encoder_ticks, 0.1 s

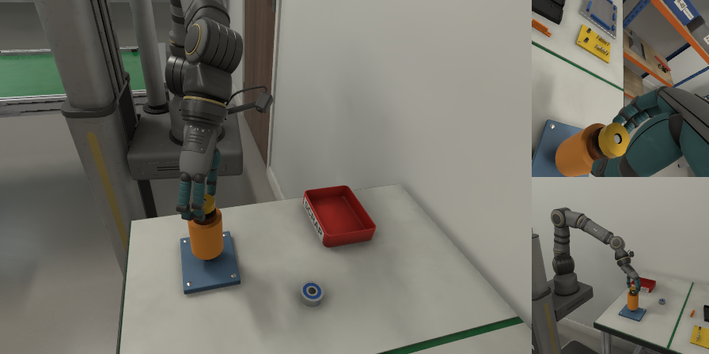R joints 117 0 37 115 -30 37 51, 90 -425 138, 1 2 -100, -37 -93 -2, 41, tips 13 12 105, 18 66 105, 3 66 105. Torso joints 450. Camera 116 -794 467, 14 78 -61, 99 -14 4
3375,2049,2464,3354,1706,2474,2629,41,13,12,105,18,66,105,3,66,105,450

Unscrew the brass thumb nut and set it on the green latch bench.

3329,2176,2539,3242,1495,2777,3113,42,13,11,105,18,67,105,3,66,105,450
